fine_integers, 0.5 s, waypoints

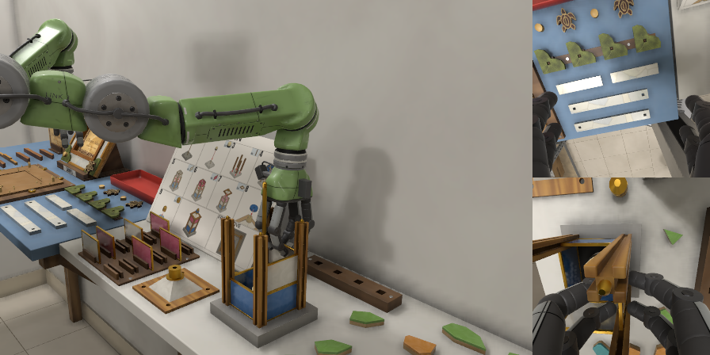R 628 -276 134, -9 -4 -100, 97 21 -10, 10, tips 18 -13 146, 18 13 146, -18 14 147, -18 -13 147. L 359 401 224, 0 0 -100, 0 -100 0, 126, tips 18 74 147, 18 -74 147, -18 -74 147, -18 74 147. Base. Camera 158 -1080 561, 45 84 -30, 88 -47 1
62783,-27588,13403,-19429,-24089,1383,1034,1834,-1316,14622,1842,1319,14614,-1842,1381,14680,-1842,-1339,14675,35864,40128,22398,-31412,5,20,12610,1842,7400,14657,1842,-7408,14653,-1842,-7408,14653,-1842,7407,14654,0,0,0

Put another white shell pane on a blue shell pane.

64729,-27199,19114,-17862,-25335,1383,1119,1833,-1362,14622,1842,1357,14612,-1842,1390,14680,-1842,-1389,14673,35902,40127,22381,-31413,5,38,12610,1842,7400,14657,1842,-7408,14654,-1842,-7408,14653,-1842,7407,14654,19,-8,-1
